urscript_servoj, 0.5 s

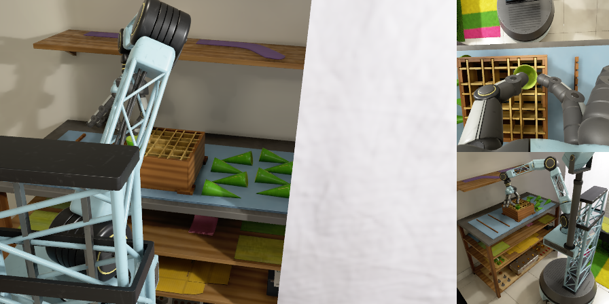R joints 25 33 48 89 -17 91 -56, 635 84 193, -40 -3 -92, 12 99 -8, 15, tips 0 -20 176, 30 121 160, 0 18 178, -30 123 159. Torso joints 330. Base. Camera -720 -345 781, 90 7 -43, 9 -99 4
servoj([0.4438, 0.5735, 0.8407, 1.5599, -0.2883, 1.5872, -0.9808])
rq_move(230)
set_thumb([0.000, -0.020, 0.176])
set_index([0.030, 0.121, 0.160])
set_middle([0.000, 0.018, 0.178])
set_ring([-0.030, 0.123, 0.159])
set_torso([0.330])
set_base([0.000, 0.000, 0.0000])

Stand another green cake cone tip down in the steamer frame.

servoj([0.4701, 0.3850, 0.4283, 1.6761, 0.0190, 1.3590, -1.2301])
set_index([0.030, 0.123, 0.158])
set_middle([0.000, 0.018, 0.177])
set_ring([-0.030, 0.125, 0.157])
set_base([0.000, 0.000, 0.0003])
